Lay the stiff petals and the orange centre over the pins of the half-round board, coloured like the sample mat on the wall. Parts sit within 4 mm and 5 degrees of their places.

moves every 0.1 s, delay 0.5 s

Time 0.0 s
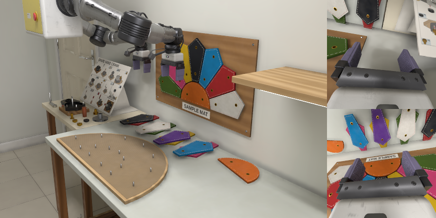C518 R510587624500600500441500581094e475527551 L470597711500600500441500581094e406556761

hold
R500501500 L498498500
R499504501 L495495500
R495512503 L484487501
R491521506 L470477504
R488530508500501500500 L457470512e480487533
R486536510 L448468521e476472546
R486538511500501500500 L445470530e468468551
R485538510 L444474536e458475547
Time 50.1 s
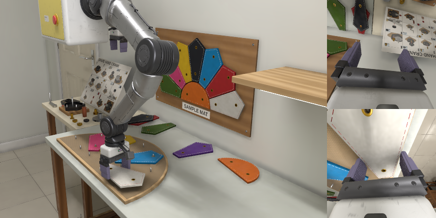C518 R457653526500600500433500426084e495542494 L440569711500600500441500581094e370527752

R500504500
hold
hold
hold
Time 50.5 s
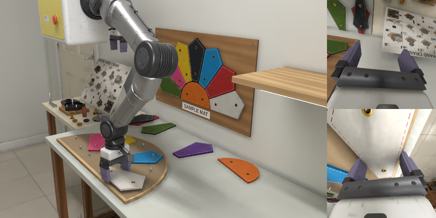C518 R457656526500600500433500426084e494544494 L440569711500600500441500581094e370527752

R500500500500500500510
hold
hold
hold
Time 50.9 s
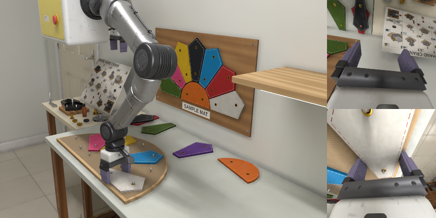C518 R457657526500600500433500426084e494545494 L440569711500600500441500581094e370527752

hold
hold
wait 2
R500497500
R500493501
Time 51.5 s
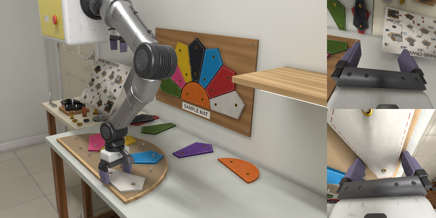C518 R457657526500600500433500426094e494545494 L440569711500600500441500581094e370527752

R501486504500501500500
R501480511500504500500
R501478528500510500500
R501481546500515500500e506508508
R500488562501520500500
R500495569500523500500
R500499572500524500500
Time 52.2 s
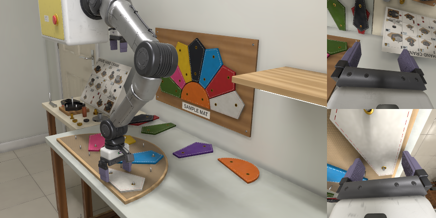C518 R457653527500600500432500427094e495542493 L440569711500600500441500581094e370527752

R501500573500524500500
R501500573500525500500
R501500572500525500500
R501500572500524500500
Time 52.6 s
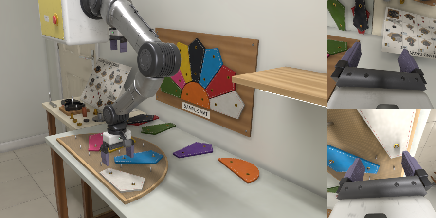C518 R458646547500600500417500445094e496550499 L440569711500600500441500581094e370527752

R501500573501524499500
R501500573501524499500e482540554
R501499572500524500500
R502499573500524500500
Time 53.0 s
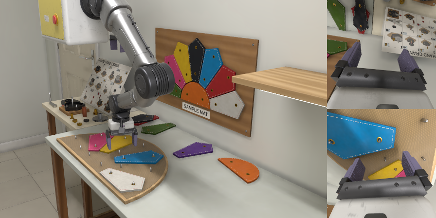C518 R458646577500600500403500477094e490570513 L440569711500600500441500581094e370527752

R501500572500525500500
R500500572501525500500
R501499572501524500500
R501500572500524500500
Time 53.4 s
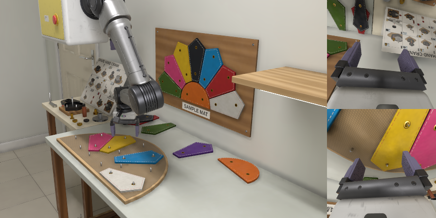C518 R458646608501600500401501512094e483587535 L440569711500600500441500581094e370527752

R501501572500524500500e479502569
R501505569501523499500e481496566
R502508562501521499500e483492560
R501509548500517500500
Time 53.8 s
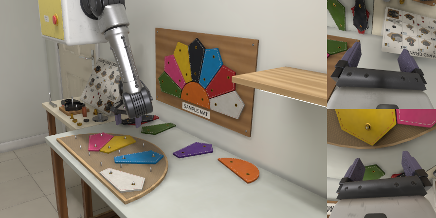C518 R459646634500600500409500542094e475594554 L440569711500600500441500581094e370527752

R500508536500512500500
R501507521501507499500
R501504510501503499500
hold
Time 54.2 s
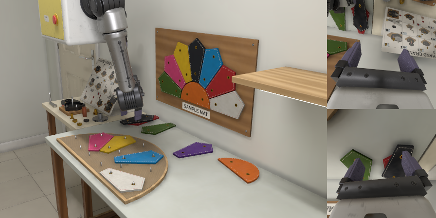C518 R459647667500600500432500573094e464595589 L440569711500600500441500581094e370527752

hold
hold
hold
hold
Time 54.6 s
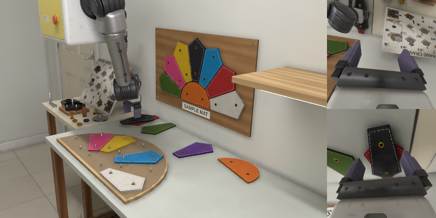C518 R459650680500600500444500583094e460592600 L440569711500600500441500581094e370527752

R500504500
R500509500500500501500
R500514500e506498503
R501517500e510497504
R502515500e508497504
R500510500
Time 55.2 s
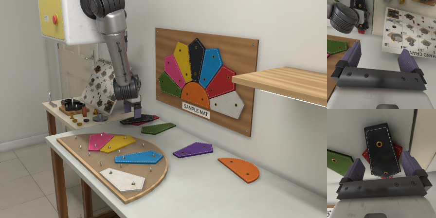C518 R459650681501600500444500583094e460592600 L440569711500600500441500581094e370527752

R499504500
hold
hold
R500500500500500500478
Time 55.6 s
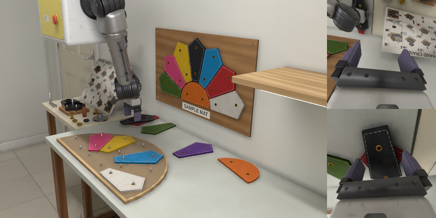C518 R459655681500600500444500583094e462591601 L440569711500600500441500581094e370527752

hold
R500500500
hold
hold
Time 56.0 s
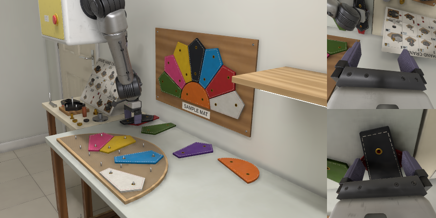C518 R459658681500600500444500583094e463591602 L440569711500600500441500581094e370527752

hold
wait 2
R500497500
R500493499
R500484496
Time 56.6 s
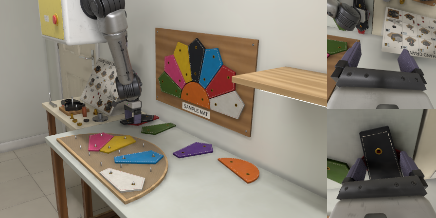C518 R459658681500600500444500583084e463591602 L440569711500600500441500581094e370527752

R500476490
R500473474
R500477458
R500486443
R500493436e508509438
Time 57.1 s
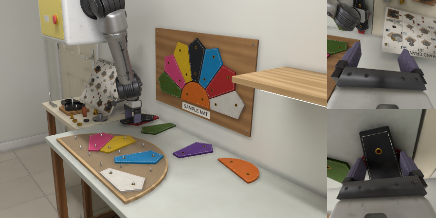C518 R459656680500600500444500583084e463591600 L440569711500600500441500581094e370527752

R500498433499499500500
R501500432
R500501433
R500501433500499500500
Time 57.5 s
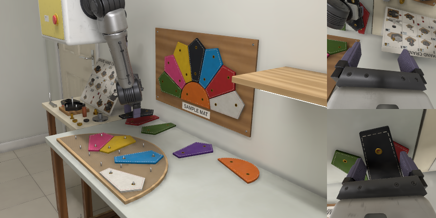C518 R459646668500600501444499583084e465596583 L440569711500600500441500581094e370527752

R500501433
R500501433e509479437
R500501434
R501502435499499500500
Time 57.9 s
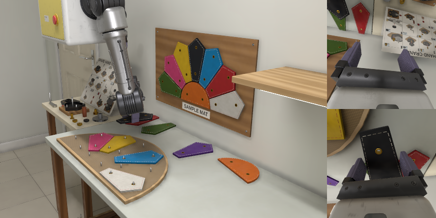C518 R459645641500600500443500583084e468596556 L440569711500600500441500581094e370527752

R500506437
R500509442
R500511455
R500510467500499500500
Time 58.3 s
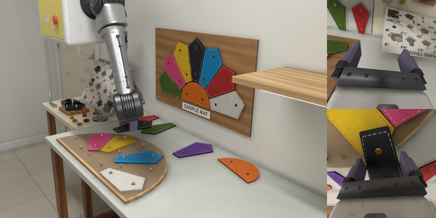C518 R459645613500600500443500582084e471588529 L440569711500600500441500581094e370527752

R500507481
R500504490
hold
hold
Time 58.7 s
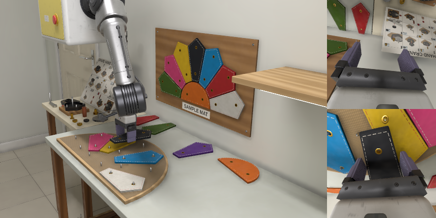C518 R459647590500600500442500582084e473578513 L440569711500600500441500581094e370527752

hold
hold
hold
R501501500
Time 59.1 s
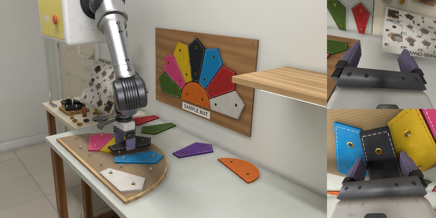C518 R459650580500600500441500581084e474573506 L440569711500600500441500581094e370527752

R502503501
R502506501
R501507500
R500507500
R500507500
R500507500
R500505500
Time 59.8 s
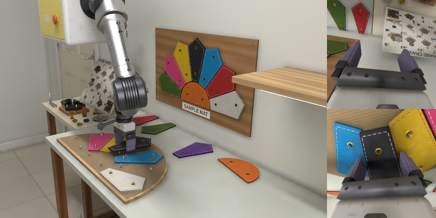C518 R460651581500600500441500581084e474573507 L440569711500600500441500581094e370527752

hold
hold
R500500500
hold
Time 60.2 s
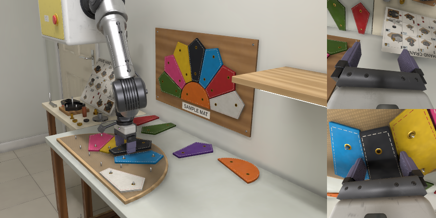C518 R460654581500600500441500581084e473574508 L440569711500600500441500581094e370527752

R500500500501500500510
hold
hold
hold
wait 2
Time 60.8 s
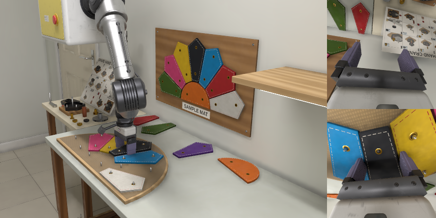C518 R460655581500600500441500581084e473574508 L440569711500600500441500581094e370527752

hold
hold
R500498500
R500495500
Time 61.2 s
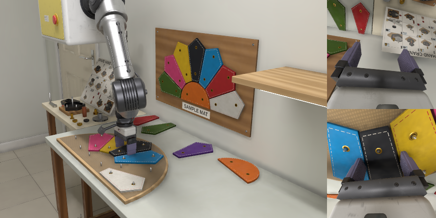C518 R460655581500600501441499581094e473574508 L440569711500600500441500581094e370527752

R503488500
R509483501e512494497
R524482502e520491498
R540484503499501500500e525489500
R552489504e528488503
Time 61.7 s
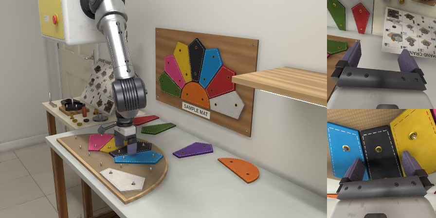C518 R460655581500600501441499581094e473574508 L440569711500600500441500581094e370527752

R558495505500501500500e529489505
R561499505500501500500e528491507
R562500505e526492509
R561501505500501500500e524494511
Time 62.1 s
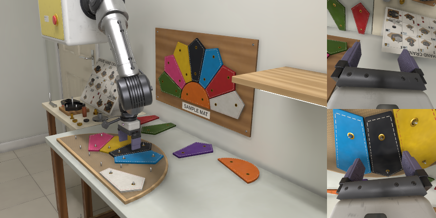C518 R469647581500600500442500581094e480570507 L440569711500600500441500581094e370527752

R560502505e521496512
R557507505500501499500e518500515
R553512505500501499500
R542515504500501500500
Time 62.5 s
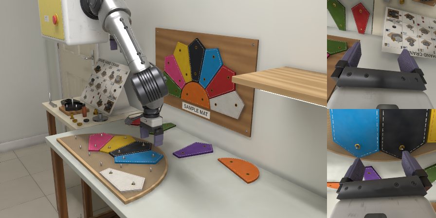C518 R494646583500600500443500582094e492566509 L440569711500600500441500581094e370527752

R531514502
R517509501
R508505501
R503502500
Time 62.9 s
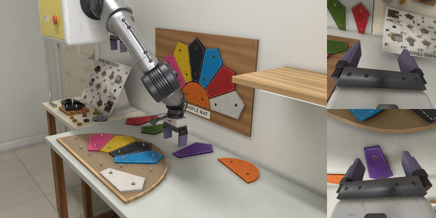C518 R515648585500600500444500583094e498565513 L440569711500600500441500581094e370527752

hold
hold
hold
hold
